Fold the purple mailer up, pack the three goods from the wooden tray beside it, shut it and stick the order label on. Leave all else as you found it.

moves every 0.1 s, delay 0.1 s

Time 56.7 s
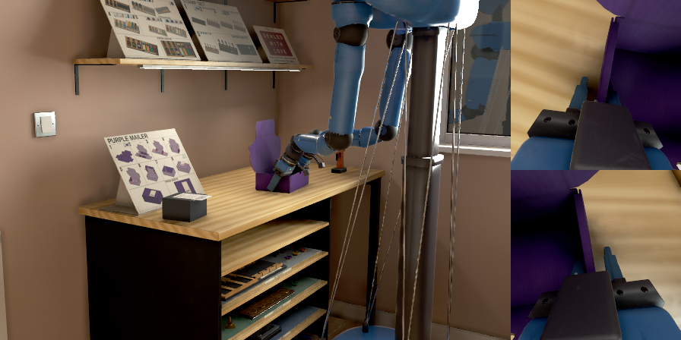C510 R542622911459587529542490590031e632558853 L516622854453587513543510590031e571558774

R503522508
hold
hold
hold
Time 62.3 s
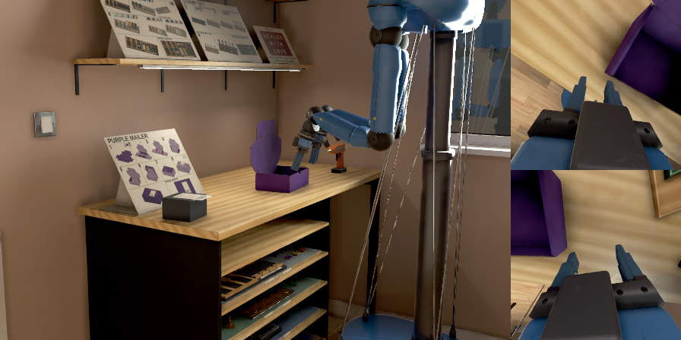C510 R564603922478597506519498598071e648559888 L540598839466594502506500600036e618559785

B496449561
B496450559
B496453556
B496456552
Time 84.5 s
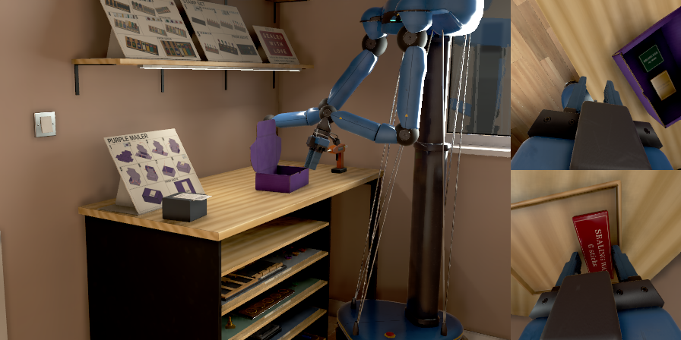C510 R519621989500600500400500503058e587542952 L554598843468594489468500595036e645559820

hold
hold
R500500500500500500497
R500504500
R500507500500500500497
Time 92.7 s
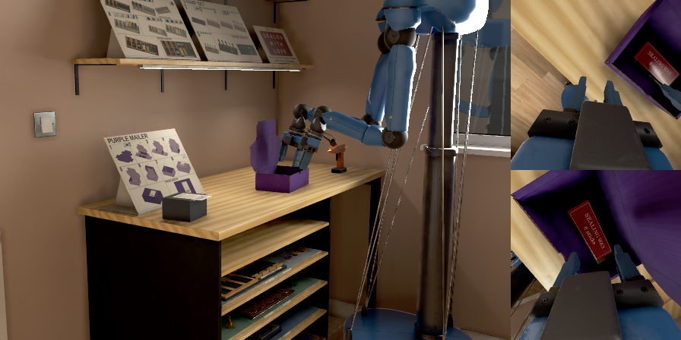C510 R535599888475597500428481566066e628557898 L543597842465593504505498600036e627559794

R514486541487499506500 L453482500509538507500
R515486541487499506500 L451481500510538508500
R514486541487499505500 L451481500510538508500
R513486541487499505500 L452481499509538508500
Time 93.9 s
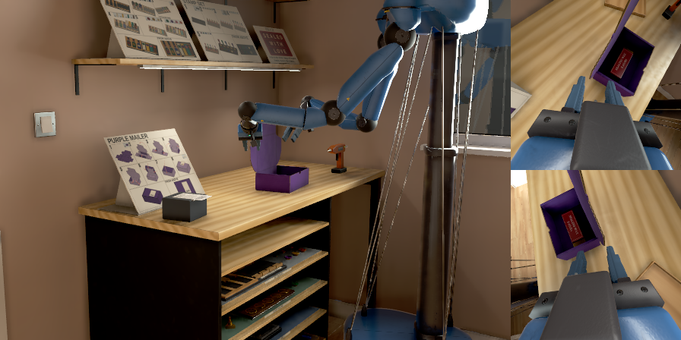C510 R535577933454568443424503565040e623555917 L494577847514568572599496485040e566534798

L500499500501503501500
hold
L502499499
hold
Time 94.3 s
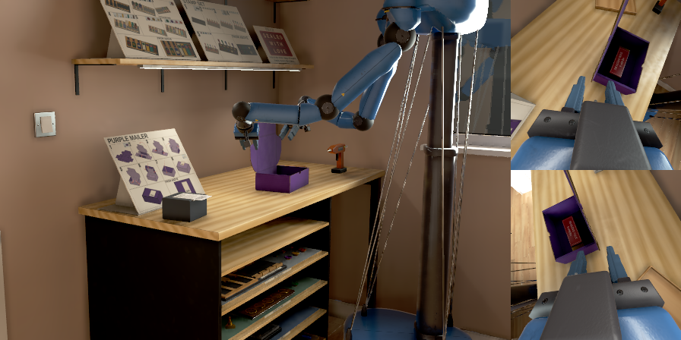C510 R534577933454567442424503564040e623554918 L494577847515567573598497482040e564533798

hold
L499501501
hold
L500500500
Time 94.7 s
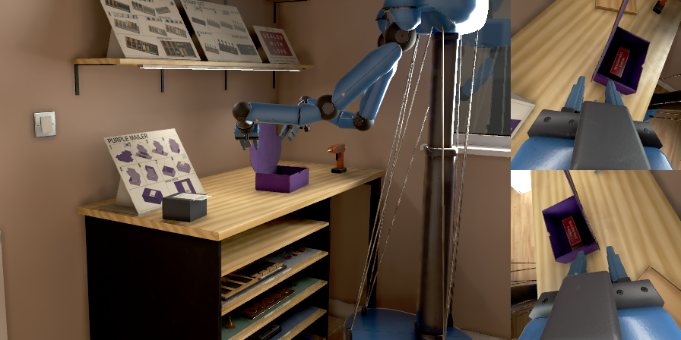C510 R534577933454567442424503564040e623554918 L494577847515567572598497482040e565533798

hold
hold
R494510490501500502500 L503509509500500501500
R488520481501500502480 L505519518501500502480
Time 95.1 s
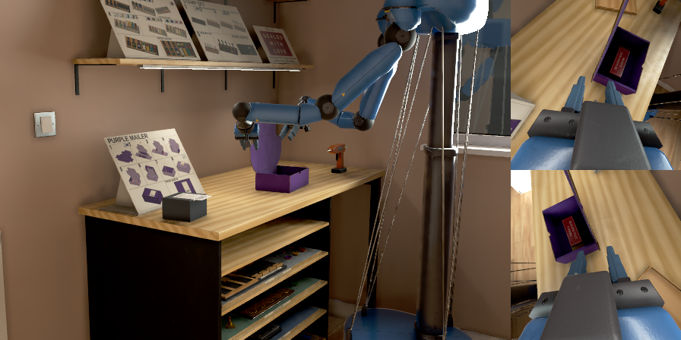C510 R533579931453567443424502564040e623554917 L494579849514567572598498482040e565533799

R487522480501501501500 L506521521
R489518484501501501460 L505518519500500501460
R495512488 L506512512
R501506492 L507506506
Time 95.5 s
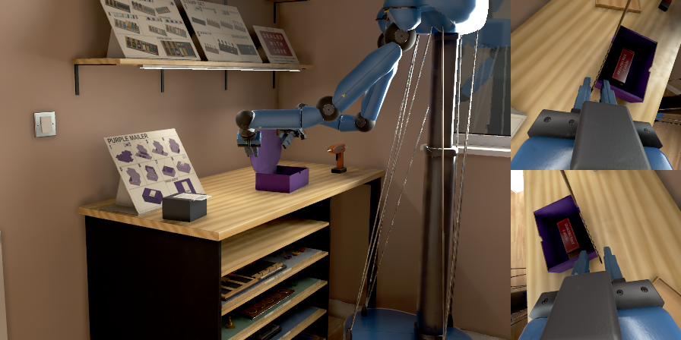C510 R528587924452567444424500565016e624555914 L497586856514567573598499482008e567535802

R504502494500501500500 L506502501
R504500496500503500500 L506502500500497500500
R504500495500511500500 L507502501499489500500
R504500493500520500500 L509502502499480500500
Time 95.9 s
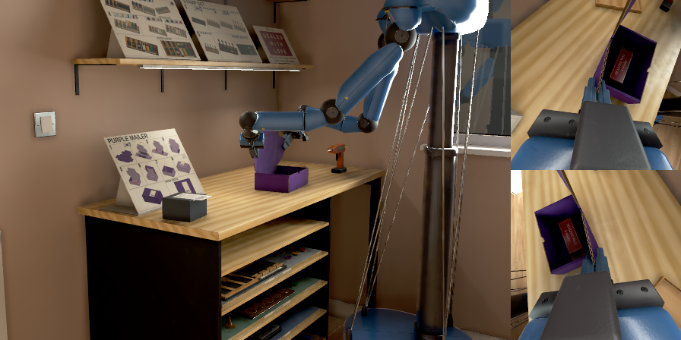C510 R530587922448567447429500571006e629557911 L499587856508567574599500490006e573540801

R506501490500528499500 L512503503499472500500
R507501487500534499500 L514503504499466500500
R506501486500536499500 L514503506500464500500
R504501486500535499500 L513503507500464500500
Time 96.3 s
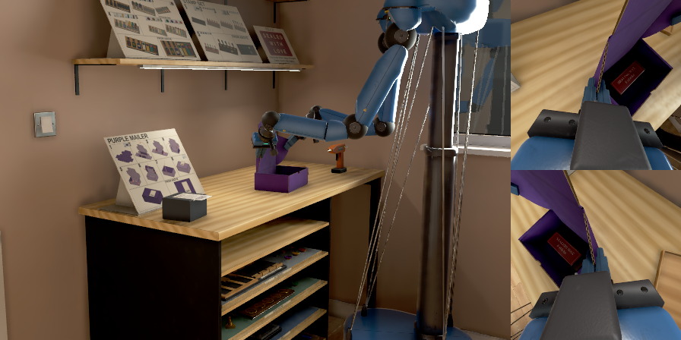C510 R533587918429567479471500596006e647559899 L504587857472568568593500537006e598553800

R501501488500532500500 L510503508500467500500
R499501489500529501500 L508503508501471501500
R499502489500527502500 L508503508502472502500
R499503488500527504500 L508504508503472503500
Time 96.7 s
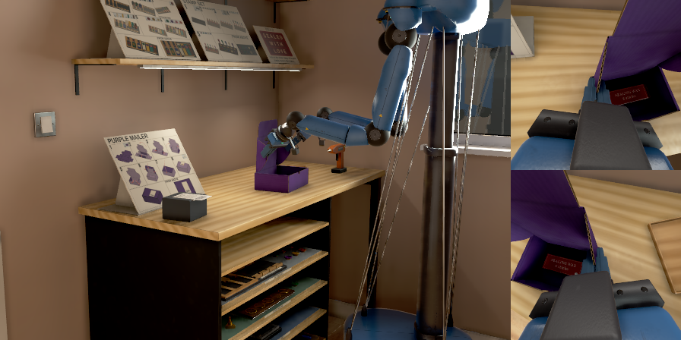C510 R534587913426566514517499598006e656558899 L508587859443566549565501576006e615558799

R500504488501526506500 L508505507504473505500
R502505489502523509500 L509506505506477507500
R504506491502518513500 L509507502507482510500
R506508493504511516500 L509509499508489514500
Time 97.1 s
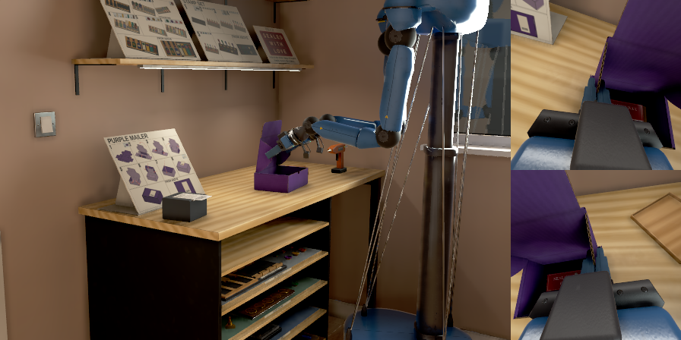C510 R535589909427554542550501587006e656558902 L513589861422554531536499593006e624559797

R508509494507505517500 L509510497508495517500
R508508496506501514500 L508508497507499514500
R506506497505499511500 L506506497505500511500
R505506498504499509500 L504506497504500509500
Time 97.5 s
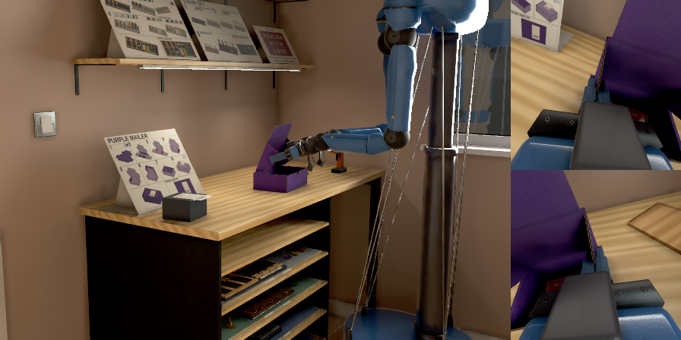C510 R538592906419533548552504585006e659558905 L516592860411533532533496594006e630559792

R504507499504499508500 L504506498503501509500
R504506499505499508500 L504505498503501509500
R504505499505499508500 L503504498503501508500
R504505499504499507500 L503504498502501507500
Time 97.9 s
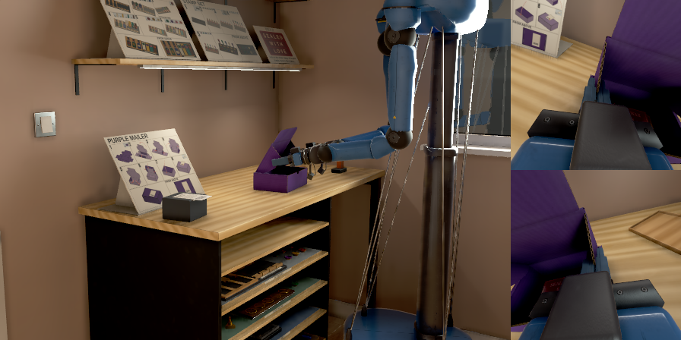C510 R539595906415519548550505587006e660558906 L517595859409519535535495593006e631559791

R503505499504499507500 L503505498502501507500
R503505500504499507500 L502506498502501507500
R503504499504499507500 L502505499502501507500
L501502500502501504500
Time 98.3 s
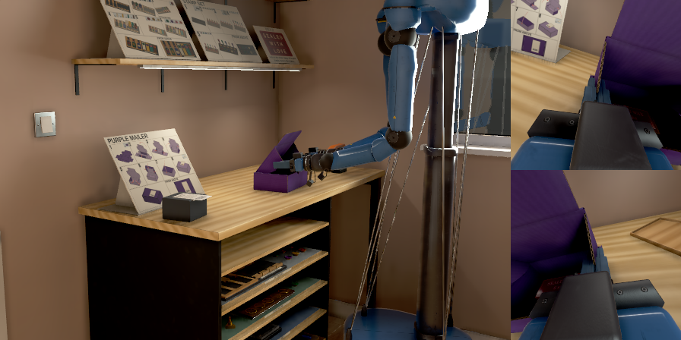C510 R541597905412508547547504588006e659558905 L519597858408508537537496593006e630559792

R501501500
R500500500 L500499500
hold
L501499500500500500516
hold
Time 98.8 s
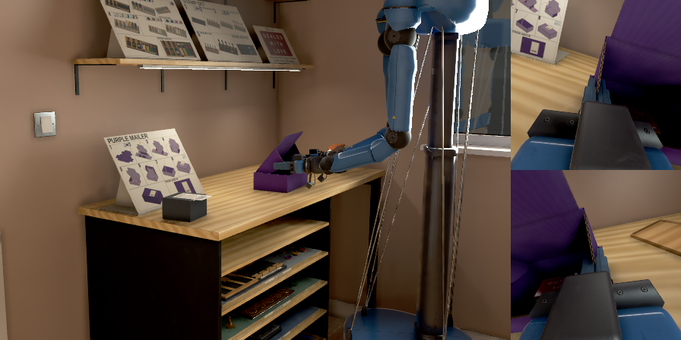C510 R541597905412507547547504588006e659558905 L519598858408507538538496592006e630559792

hold
hold
hold
hold
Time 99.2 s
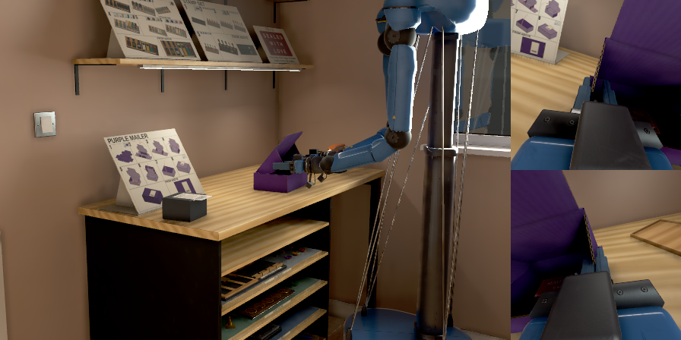C510 R541598905412507547547504588006e659558905 L519597858408507538538496592022e630559792

L503500498500500500504
L514499494
L525498490
L532497485
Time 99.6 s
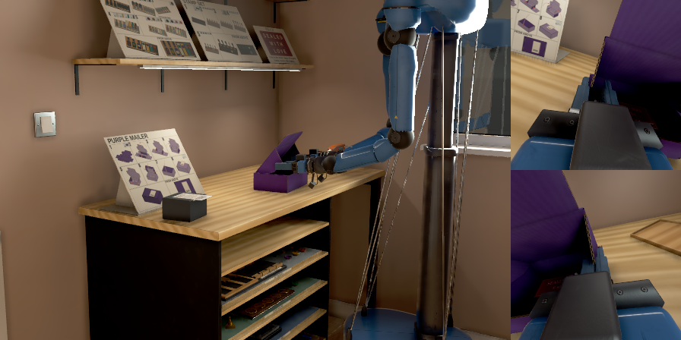C510 R541598906412507547547504588006e659558905 L524597856408507538538496592026e635559788

L532494485498500501527
L525487496493501501500
L517479506489502501500
L514476511486503501500
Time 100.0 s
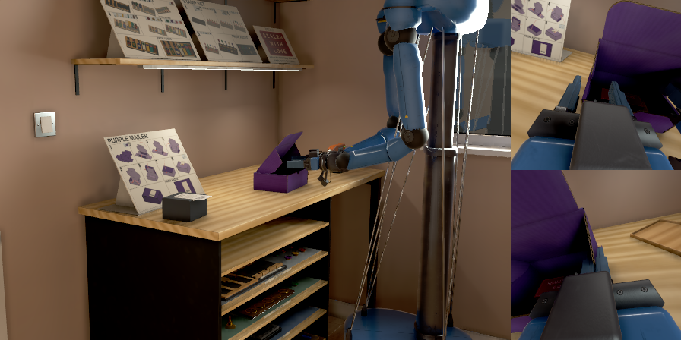C510 R541598905412507547548504588006e659558905 L536592853408510539539505592053e643557779

L514476512485504501500
L512475512485504500500
L509474513484504500500
L509474513484505501500
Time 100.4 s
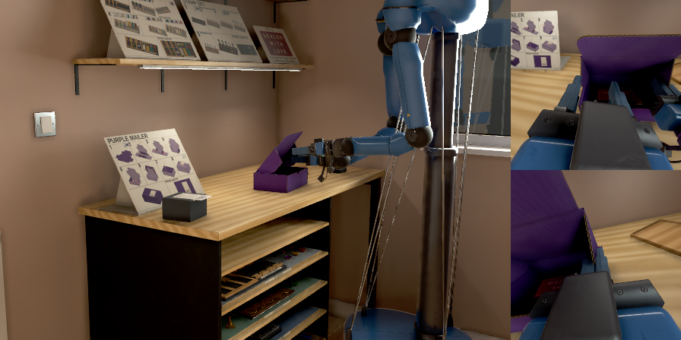C510 R541598905412507547547504588006e659558905 L541580859410518540544526586053e644556775

L508474513483506501500
L504473514481506501500
L502471516479507500500
L501471517478509500500
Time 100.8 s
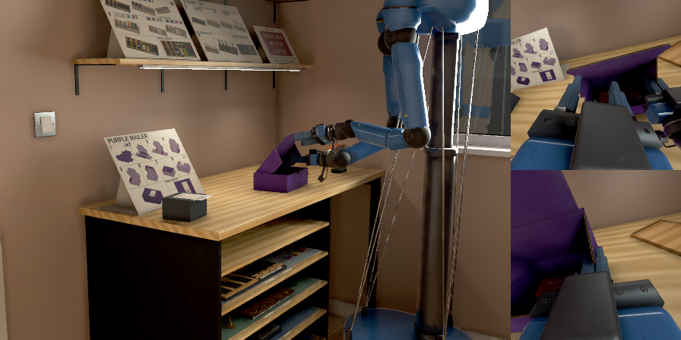C510 R541598905412507547548504588006e659558905 L544568865414529542551549571053e641556776

L497471519476511501500
L493471520472513502500
L489473521469515502500
L484479522466517502500
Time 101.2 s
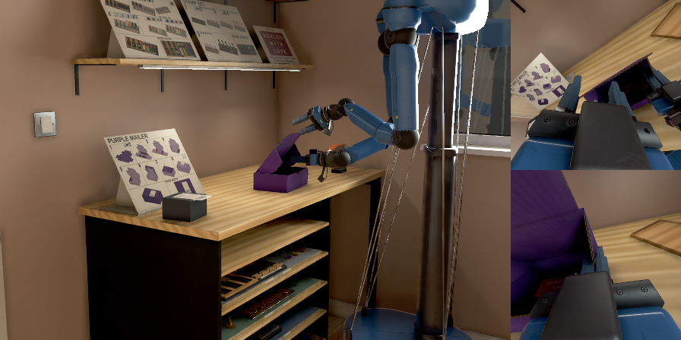C510 R541598905412507547548504588006e659558905 L541556873421544543560572535053e632559789

L478488522463519504500
L473499519462520505500
L480511512469518503500
L501523500483510500500
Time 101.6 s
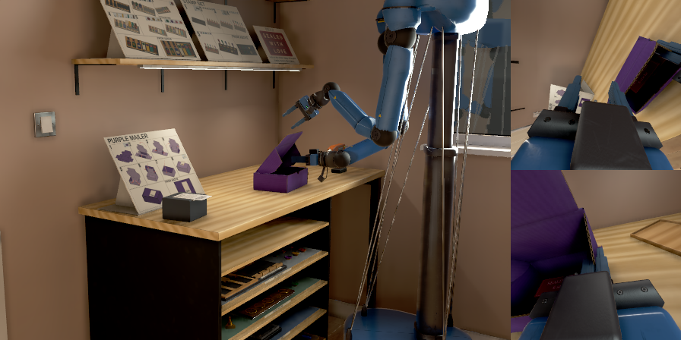C510 R541598906412507547547504588006e659558905 L532555882429561536557579477053e618557806

L517531491493503497500
L518532490496500494500
L510530494497499492500
L502532499496500491500
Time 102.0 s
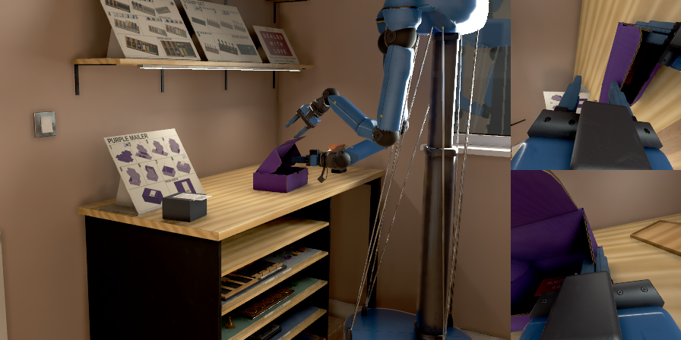C510 R541598905412506547548504588006e659558905 L538567879435569532562572469052e621558802

L496531502496500492489
L494528503497500494500
L495523502498500496500
L498513500
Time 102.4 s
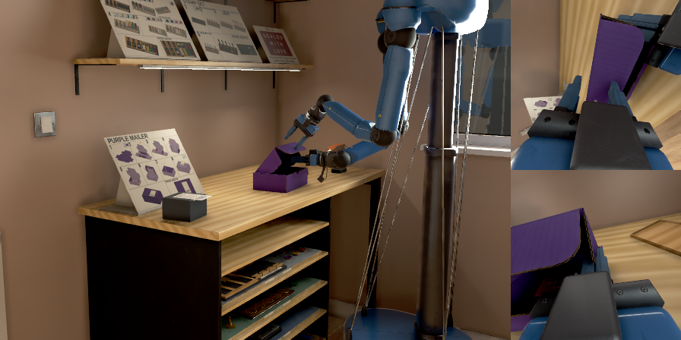C510 R541598906412506547547504588006e659558905 L536579880442576529568565465052e619558804

hold
L500500500
hold
hold
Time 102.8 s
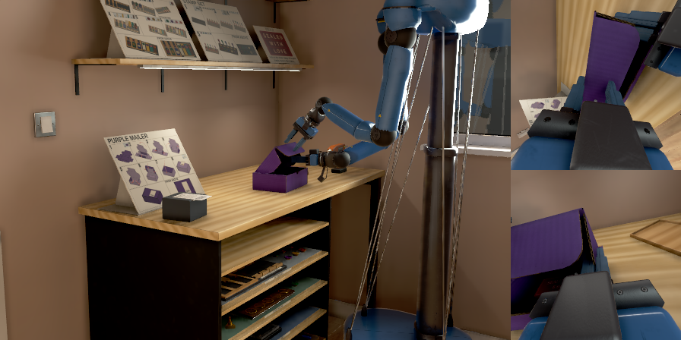C510 R541598906412507547548504588006e659558905 L536580879442577529568564465041e619558804

hold
R500500500500500500516
hold
hold
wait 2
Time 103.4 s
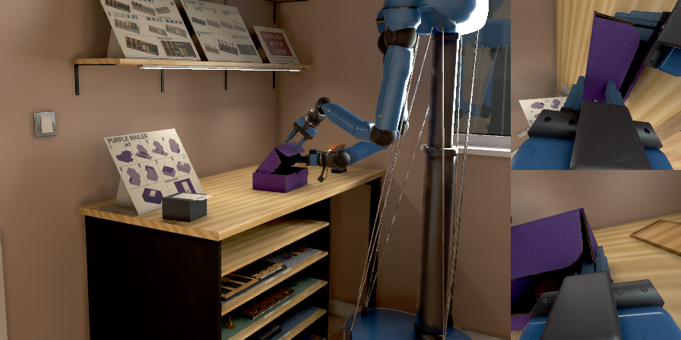C510 R541598906412507547548504588012e659558905 L536580879443577529568564465041e619558804

hold
R504499498500500500504
R515499492
R526498487
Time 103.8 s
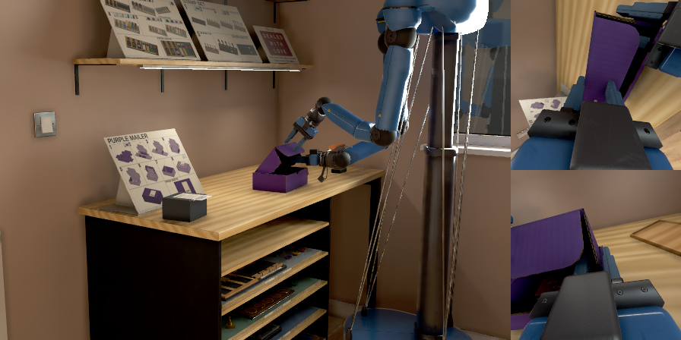C510 R543597904412507547548504588026e660558907 L536580879443577529568564465041e619558804

R533497486
R531495493500498500540
R521489507500491500540
R513483518500486499530
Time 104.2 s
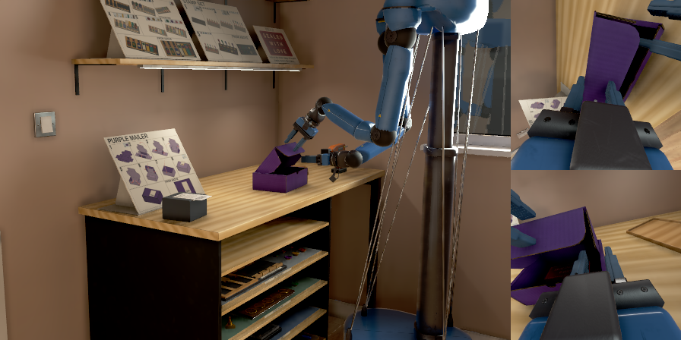C510 R555595900411507544545504589047e670555915 L536580879443577529568564465041e619558804

R512481520500485499500
R510476512499488497500
R504470501498493493500
R500465494498495491500
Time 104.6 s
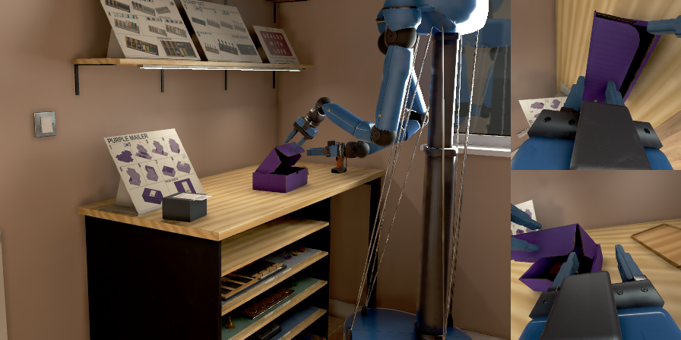C510 R560586907404512527527504596070e688548912 L536580879443577529568564465041e619558804

R497469494499495491500
R492478496499495493500
R489484498499495494500
R488485498499495493500
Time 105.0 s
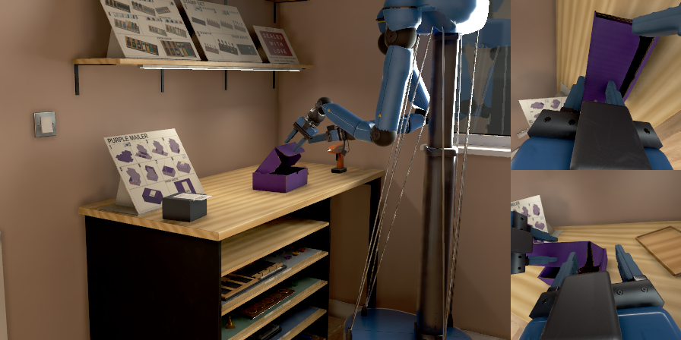C510 R558574905405524519521504598070e691547909 L536580879443577529568564465041e619558804

R488485498499494493500
R489486497498494493500
R486488497498494493500
R479495498499491492500
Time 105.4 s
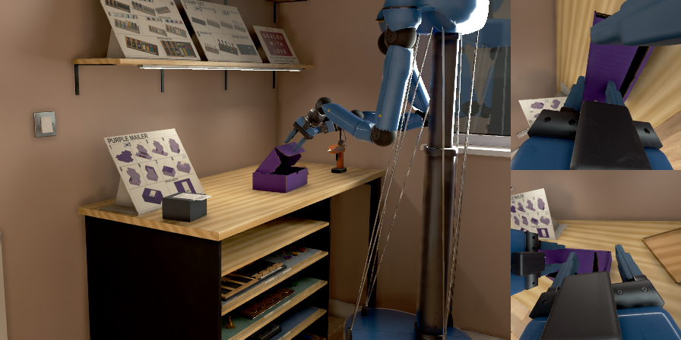C510 R553567904407534511513505599070e686549902 L536580879443577529568564465041e619558804

R472501499499489492500
R469503498499488492500
R465506499500487491500
R456516500500484490500
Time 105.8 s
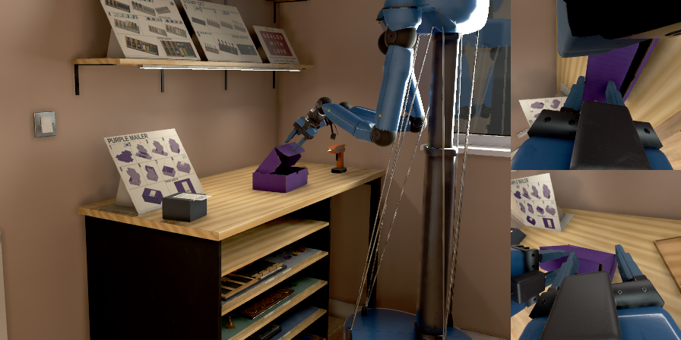C510 R541567903411545495497505600070e668556897 L536580879443577529568564465041e619558804

R449526501501480490500
R447533501502479490500
R450536500503479491500
R455538499504478492500
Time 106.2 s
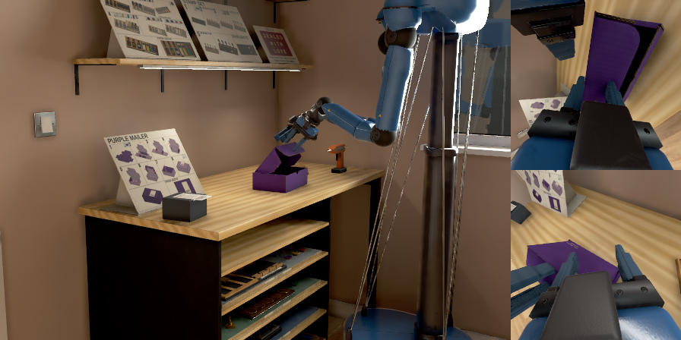C510 R519579904424558471469506595070e636558903 L536580879443577529568564465041e619558804

R460539498505478493500
R468537496506479494500
R474536494508480494500
R478534493508480494500
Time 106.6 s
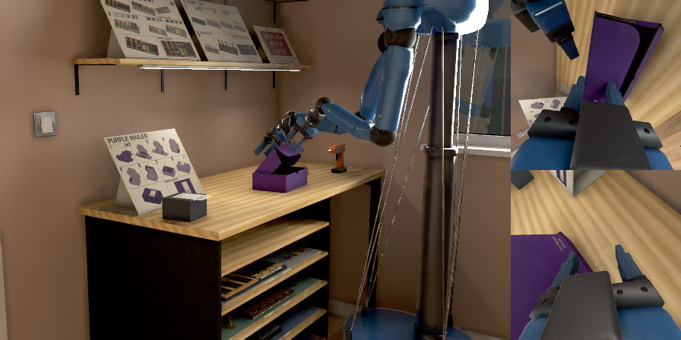C510 R502595903442567454440504580070e610551910 L536580879443577529568564465041e619558804

R485529492508481495500
R493524490509482495500
R497523489509482496500
R496522490509482496500
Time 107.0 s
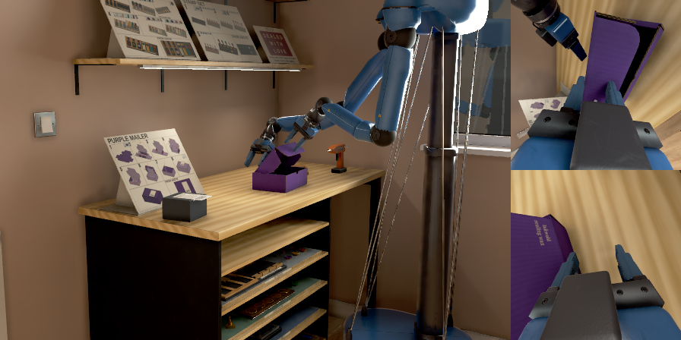C510 R496608899463577449420501559070e591540912 L536580879443577529568564465041e619558804

R498515493507488497500
hold
hold
R501500501500500500500
